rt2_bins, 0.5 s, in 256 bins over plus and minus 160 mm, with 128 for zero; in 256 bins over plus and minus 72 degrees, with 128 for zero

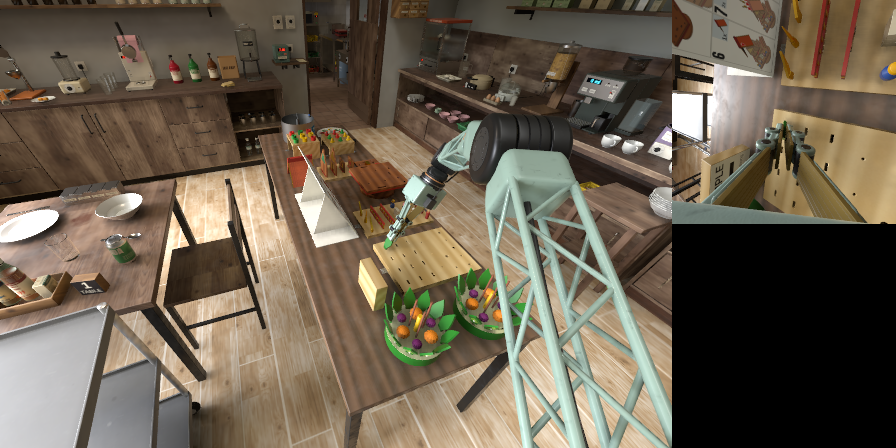R 826 551 62, -39 27 -88, 72 -50 -47, 5. Base. Camera 48 260 788, 62 45 -64, 59 -80 0

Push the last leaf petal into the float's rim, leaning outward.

0 120 118 164 126 126 123 247 128 128 128
